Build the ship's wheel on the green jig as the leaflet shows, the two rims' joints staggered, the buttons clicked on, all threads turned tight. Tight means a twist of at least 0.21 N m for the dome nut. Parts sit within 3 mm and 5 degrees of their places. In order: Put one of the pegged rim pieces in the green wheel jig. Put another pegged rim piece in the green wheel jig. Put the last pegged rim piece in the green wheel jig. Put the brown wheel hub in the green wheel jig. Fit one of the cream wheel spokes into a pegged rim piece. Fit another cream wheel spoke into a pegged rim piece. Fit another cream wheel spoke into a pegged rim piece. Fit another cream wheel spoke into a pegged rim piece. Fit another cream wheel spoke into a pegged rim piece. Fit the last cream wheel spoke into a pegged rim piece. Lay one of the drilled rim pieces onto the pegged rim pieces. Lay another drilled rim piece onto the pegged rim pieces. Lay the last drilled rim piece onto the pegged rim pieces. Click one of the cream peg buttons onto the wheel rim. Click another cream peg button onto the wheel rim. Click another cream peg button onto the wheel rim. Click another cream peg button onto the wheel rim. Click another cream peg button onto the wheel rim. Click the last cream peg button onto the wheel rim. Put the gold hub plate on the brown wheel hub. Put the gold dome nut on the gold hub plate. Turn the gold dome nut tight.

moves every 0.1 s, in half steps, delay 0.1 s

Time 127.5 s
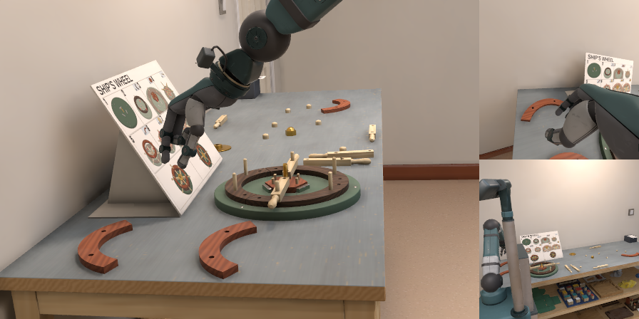C515 R467562494465590473439500579019t515524624i515570625m507544574e577472458

B507500499
B501500494
B499500485
B500500475
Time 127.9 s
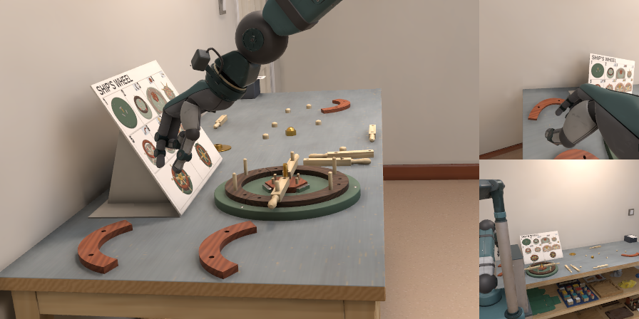C515 R466562490465590473439500579019t515524624i515570625m507544574e576472454

R500500500 B500500465
B500500456
B500500448
R500498500 B500500442
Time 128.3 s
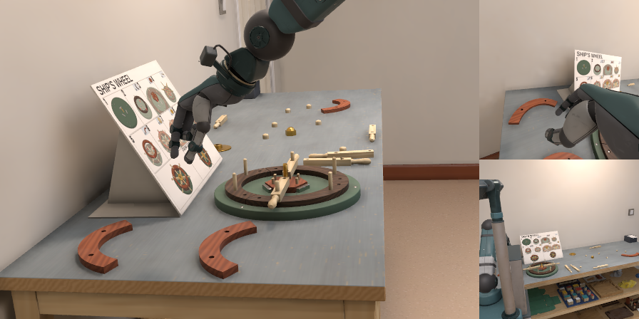C515 R472562509462590478449500586019t515524624i515570625m507544574e577472461

R500498502 B500500435
B500500428
B500500424
B500500421
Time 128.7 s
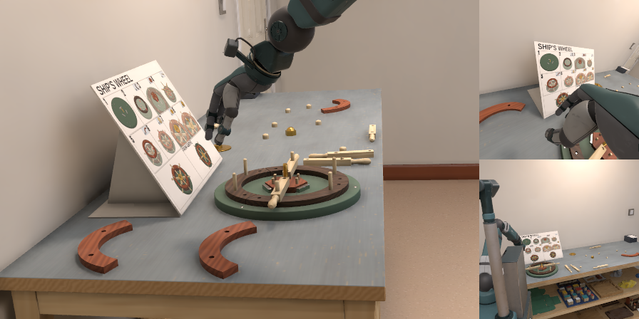C515 R485562534459590485464500593019t515524624i515570625m507544574e579472468

B500500418
B500500416
B500500416
B500500418
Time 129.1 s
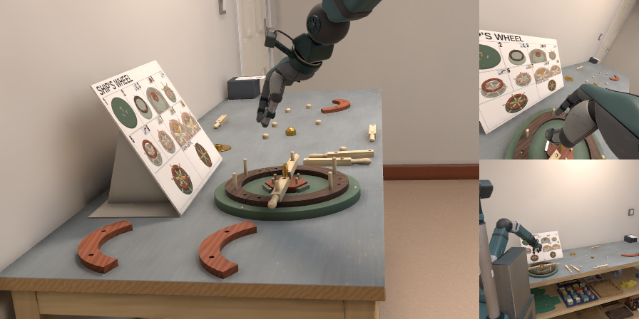C515 R509562565457590495487500599018t515524624i515570625m507544574e585472479

B500500420
B500500423
B500500427
B500500433
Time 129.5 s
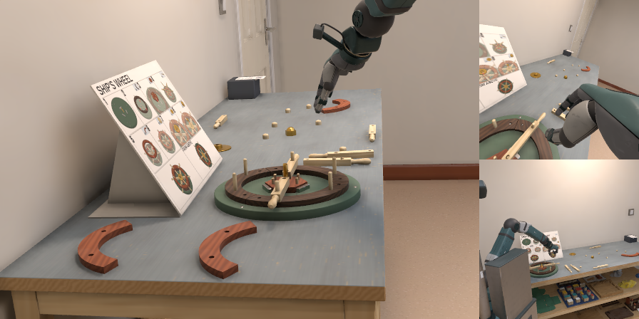C515 R540562590457590505511500599018t515524624i515570625m507544574e593472488

B500500440
B500500448
B500500455
R500500498 B500500464
